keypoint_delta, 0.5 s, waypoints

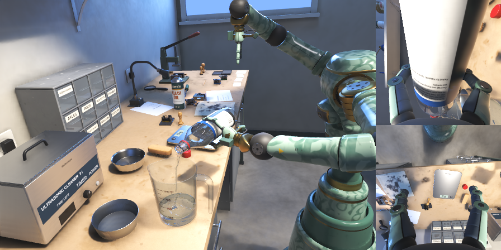R 174 198 1009, 0 100 0, -26 0 -97, 83, tips 0 -50 96, 0 49 97. L 27 330 694, -77 0 64, 1 100 1, 55, tips 0 33 95, 0 -33 97. Camera 519, -3 41 91, 100 7 0

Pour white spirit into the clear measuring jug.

R500500500500500500500500500 L500500500500484500500514500t500460485i500553467
